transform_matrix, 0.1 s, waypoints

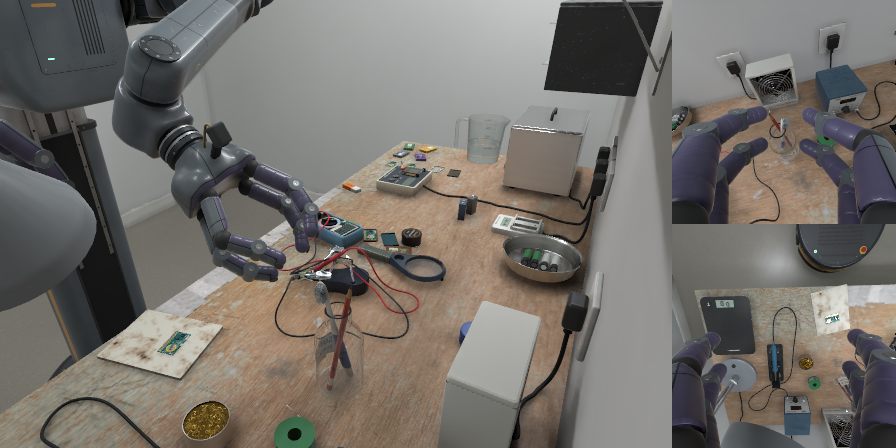R 536 -395 305, 0 0 -100, 0 100 0, 151, tips 22 -87 176, 22 87 176, -22 87 176, -22 -87 176. L 773 -175 230, 83 0 -56, -14 -97 -21, 41, tips 22 30 176, 22 -30 176, -22 -30 176, -22 30 176. Camera 1075 -550 515, -46 75 -47, 86 51 -2
right matrix: -1.000 0.002 0.000 0.536 0.002 1.000 0.000 -0.395 0.000 0.000 -1.000 0.305; gripper: 0.151; thumb: 0.022 -0.087 0.176; index: 0.022 0.087 0.176; middle: -0.022 0.087 0.176; ring: -0.022 -0.087 0.176
left matrix: 0.542 -0.142 0.828 0.773 -0.255 -0.967 0.000 -0.175 0.801 -0.211 -0.560 0.230; gripper: 0.041; thumb: 0.022 0.030 0.176; index: 0.022 -0.030 0.176; middle: -0.022 -0.030 0.176; ring: -0.022 0.030 0.176

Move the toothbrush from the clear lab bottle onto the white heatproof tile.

left matrix: 0.548 -0.139 0.825 0.799 -0.252 -0.968 0.004 -0.177 0.797 -0.210 -0.566 0.211; gripper: 0.040; thumb: 0.022 0.028 0.176; index: 0.022 -0.028 0.176; middle: -0.022 -0.028 0.176; ring: -0.022 0.029 0.176
